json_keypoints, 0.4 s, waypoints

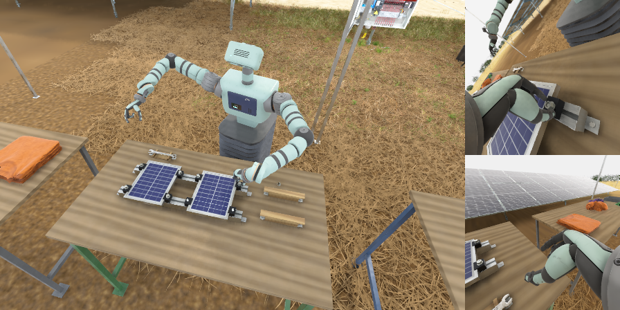R 517 -472 190, 49 50 -71, 71 -70 -1, 35, tips 13 7 105, 13 71 105, 5 36 62. L 548 203 78, -1 -5 -100, 30 95 -5, 12, tips 12 -22 105, 13 -57 106, 5 -36 62. Base. Camera 1214 485 966, -64 -31 -70, -46 89 3
{"right": {"points": [459.1, -532.3, 275.7, 498.0, -452.8, 190.2, 537.0, -491.0, 189.9], "thumb": [13.1, 6.6, 104.6], "index": [13.2, 71.2, 105.5], "middle": [5.4, 36.4, 61.9]}, "left": {"points": [550.2, 208.9, 198.1, 553.4, 218.3, 77.4, 543.6, 187.6, 79.1], "thumb": [12.5, -21.7, 104.7], "index": [13.3, -57.0, 105.7], "middle": [4.9, -36.3, 62.4]}, "base": [0.0, 0.0, 0.000]}

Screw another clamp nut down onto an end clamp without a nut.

{"right": {"points": [458.7, -531.9, 276.2, 497.6, -452.4, 190.6, 536.7, -490.8, 190.3], "index": [13.2, 71.6, 105.5], "middle": [5.4, 36.7, 62.0]}, "left": {"points": [549.3, 209.8, 196.8, 551.0, 215.0, 76.4, 544.6, 192.5, 77.6], "thumb": [12.5, -28.1, 104.7], "index": [12.7, -50.7, 105.7], "middle": [4.9, -36.4, 62.2]}}
